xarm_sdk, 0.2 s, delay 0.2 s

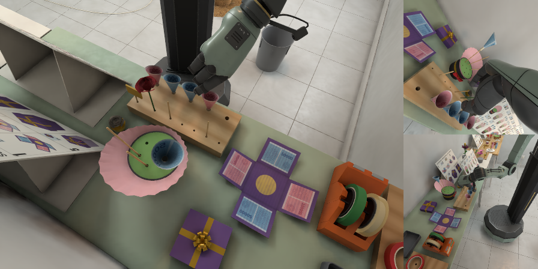R 577 148 948, -15 -43 -89, 92 -40 3, 30, tips 19 22 149, 20 90 150, 8 52 89, -13 48 80. Camera 944 165 1369, -46 -2 -89, -11 99 4
arm.set_servo_cartesian([577.3, 148.0, 948.2, 177.9, 27.1, 65.7])
arm.set_gripper_position(219)
arm.move_thumb(19.1, 22.3, 149.0)
arm.move_index(19.7, 89.9, 150.2)
arm.move_middle(8.1, 52.2, 89.2)
arm.move_ring(-13.3, 48.3, 79.6)

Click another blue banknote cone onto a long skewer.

arm.set_servo_cartesian([549.7, 147.8, 917.7, 179.9, 32.8, 69.6])
arm.set_gripper_position(220)
arm.move_thumb(19.2, 22.1, 149.0)
arm.move_index(19.6, 90.0, 150.1)
arm.move_middle(8.0, 52.2, 88.8)
arm.move_ring(-13.3, 48.7, 79.3)
